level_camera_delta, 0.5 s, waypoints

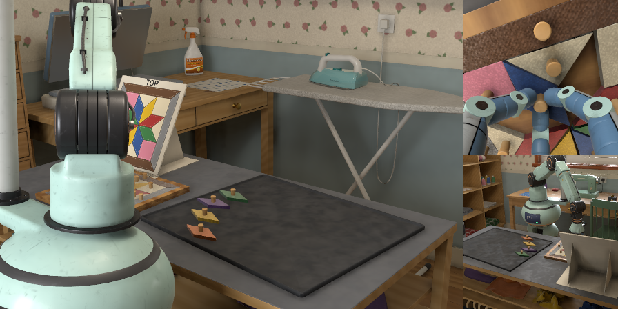R -369 601 1594, 0 100 0, -3 0 100, 10, tips 0 -13 146, 12 6 146, -11 6 146. Base. Camera 1413, -1 30 95, 100 2 0

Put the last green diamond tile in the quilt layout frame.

R517474500500499500515t500493500i506504500m494504500 B500500500
